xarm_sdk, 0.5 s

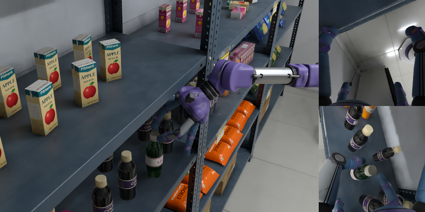R 638 -400 177, 74 26 -63, 33 -94 0, 48, tips 0 -34 179, 146 0 157, 0 33 179, -141 0 162. L 736 258 29, 0 0 -100, 0 -100 0, 195, tips 0 110 179, 110 0 179, 0 -110 179, -110 0 179. Camera 579 503 800, 6 -86 -51, -100 -8 2
right.set_servo_cartesian([637.8, -400.4, 176.7, -179.9, -51.3, 19.2])
right.set_gripper_position(208)
right.move_thumb(0.0, -34.1, 178.5)
right.move_index(145.9, 0.0, 157.3)
right.move_middle(0.2, 33.3, 178.9)
right.move_ring(-140.7, 0.0, 162.2)
left.set_servo_cartesian([736.1, 258.4, 29.2, -180.0, -0.1, 0.0])
left.set_gripper_position(850)
left.move_thumb(0.0, 109.8, 178.8)
left.move_index(109.9, 0.0, 178.8)
left.move_middle(0.0, -109.9, 178.8)
left.move_ring(-109.9, 0.0, 178.8)

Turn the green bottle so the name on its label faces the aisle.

right.set_servo_cartesian([616.9, -346.4, 179.3, -179.7, -51.3, 31.0])
right.set_gripper_position(207)
right.move_thumb(0.0, -34.6, 178.5)
right.move_index(145.4, 0.0, 157.5)
right.move_middle(0.2, 33.7, 179.0)
right.move_ring(-143.7, 0.0, 159.2)
left.set_servo_cartesian([736.2, 258.5, 29.3, -180.0, -0.1, 0.0])
